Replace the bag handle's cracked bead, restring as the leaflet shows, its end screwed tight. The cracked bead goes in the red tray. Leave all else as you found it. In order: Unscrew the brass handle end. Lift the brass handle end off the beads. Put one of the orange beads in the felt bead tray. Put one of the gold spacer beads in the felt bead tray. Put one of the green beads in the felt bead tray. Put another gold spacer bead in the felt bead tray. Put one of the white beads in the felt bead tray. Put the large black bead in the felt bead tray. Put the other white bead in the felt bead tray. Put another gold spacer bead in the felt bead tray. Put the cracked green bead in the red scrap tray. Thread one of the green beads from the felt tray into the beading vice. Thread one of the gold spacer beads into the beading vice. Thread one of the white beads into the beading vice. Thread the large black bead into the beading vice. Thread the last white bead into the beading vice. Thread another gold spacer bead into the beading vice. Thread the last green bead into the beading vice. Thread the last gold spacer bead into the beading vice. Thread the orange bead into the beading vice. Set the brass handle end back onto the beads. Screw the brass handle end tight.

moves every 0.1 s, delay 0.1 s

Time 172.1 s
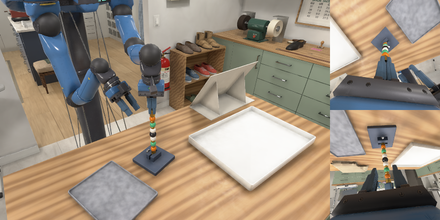C531 R467625447560573467548500588042e384637500 L487618437500600500400500504005e463574511

hold
L500501500500512500500
L500501500500526500500
L500501500500540500500
L500501499500550500500
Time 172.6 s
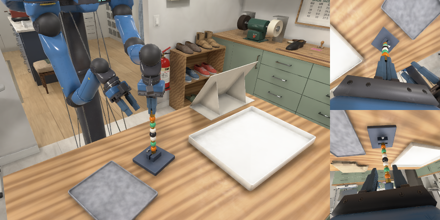C531 R467625447560573467548500588042e384637500 L487618437500600500403500523005e463574511

L500501499500554500500
L500501499500556500500
L500501500500556500500
L500501500500556500500
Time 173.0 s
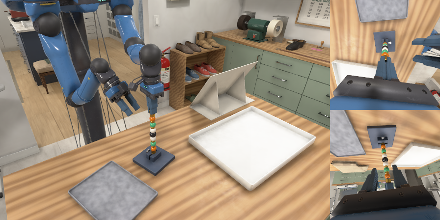C531 R467625447560573467548500588042e384637500 L487619437500600500449500586005e463574511

L500501500500556500500
L500501500500556500500
L500501499500556500500
L500501499500556500500
